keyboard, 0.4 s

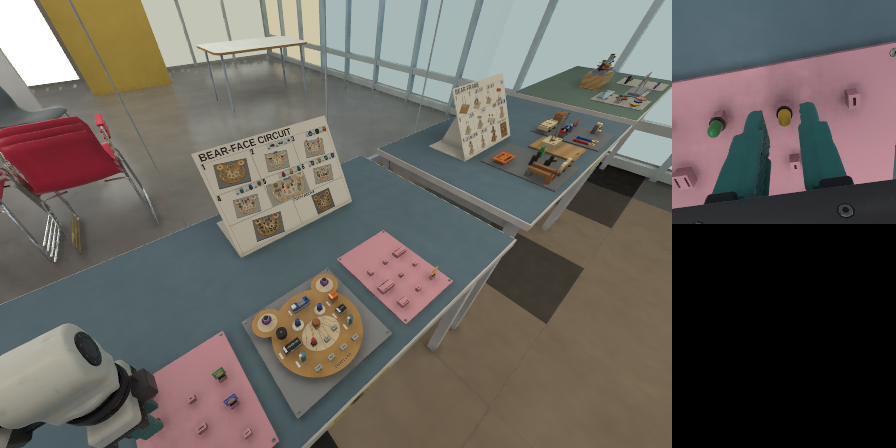R -312 537 109, 0 100 0, -63 0 77, 25. Base. Camera 584, 0 67 74, 100 0 0

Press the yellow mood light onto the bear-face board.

> f10 x25
